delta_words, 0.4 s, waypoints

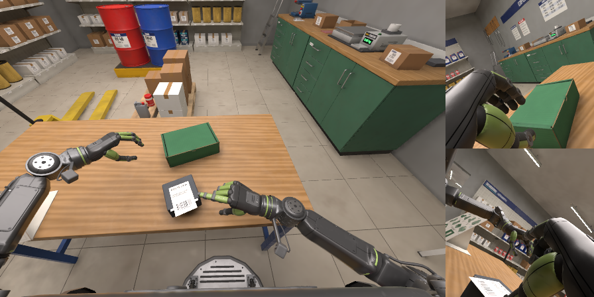R -29 456 188, -85 51 15, -49 -86 12, 71, tips 15 -12 123, 15 104 124, 6 44 75, -10 40 66, -21 39 59. L -318 432 378, 53 77 35, -40 59 -70, 37, tips 15 -21 124, 21 -74 125, 4 -73 125, -13 -74 122, -27 -75 109. Base. Head -1 48. Camera 1417, 0 74 67, 100 0 0

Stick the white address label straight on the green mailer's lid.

R right 6 down 4 away 4 tipaway 1 cw 3 tipleft 1 close 1t500500500i500501500m500500500r500499501l500499501 L away 1 open 1t501501500i500500500m500499501r500500500l500500500 B501500500
